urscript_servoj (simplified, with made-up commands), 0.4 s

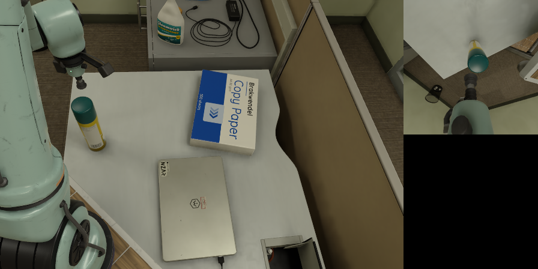R joints -32 21 28 135 -21 28 -44, 530 231 278, 0 0 -100, -86 -52 0, 40. Camera 308 -278 921, 44 26 -86, 65 -75 10
servoj([-0.5559, 0.3630, 0.4885, 2.3600, -0.3652, 0.4850, -0.7728])
rq_move(0)

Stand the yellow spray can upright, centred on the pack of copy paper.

servoj([-0.6732, 0.4287, 0.3807, 2.4355, -0.4771, 0.3408, -0.6404])
rq_move(255)
